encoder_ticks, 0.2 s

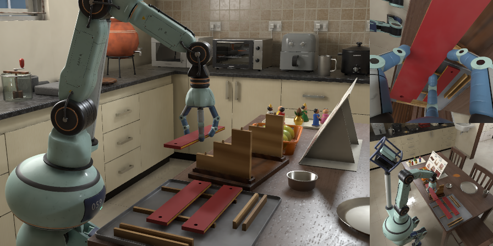R joints -6 -1 111 -2 57 21, 392 39 905, 1 -1 -100, 97 -24 1, 64, tips 0 -47 148, 30 21 147, -30 21 147. Torso joints 106. Base. Camera 748 -1240 1261, -29 93 -24, 95 30 -1
1977,2037,3311,2025,2698,2285,64,0,-47,148,30,21,147,-30,21,147,106,0,0,2048

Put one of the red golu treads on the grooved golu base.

1899,2073,3254,2014,2721,2383,50,0,-24,143,33,8,145,-31,7,145,106,0,0,2048
